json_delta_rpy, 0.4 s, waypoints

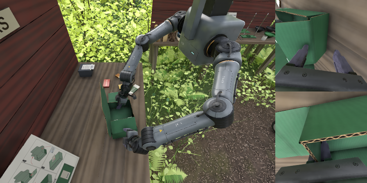R 593 61 19, 36 1 -93, -1 100 0, 7. L 586 348 87, 24 -64 -73, 19 77 -61, 72. Base. Camera 626 721 855, -19 -67 -72, -97 25 2

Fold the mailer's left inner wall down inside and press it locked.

{"right": {"position": {"x": -5.4, "y": -2.5, "z": -12.3}, "rotation": {"roll": 0.0, "pitch": 0.2, "yaw": 0.3}, "grip": 0.00}, "left": {"position": {"x": 7.8, "y": -36.0, "z": 7.0}, "rotation": {"roll": 1.4, "pitch": -1.6, "yaw": -0.1}, "grip": 0.77}, "base": {"forward": 0.1, "left": 0.1, "turn_left": 0.0}}
